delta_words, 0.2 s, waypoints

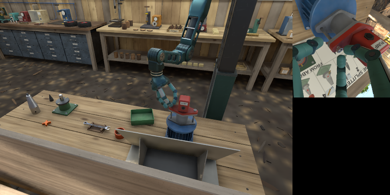R 119 479 653, 48 72 -51, 49 -70 -52, 33, tips 0 -47 153, 12 7 152, -12 7 152. Base. Camera 692, -1 56 83, 100 1 0

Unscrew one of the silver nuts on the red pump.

R right 2 down 5 away 1 cw 21t500500500i500500500m500500499 B500500500
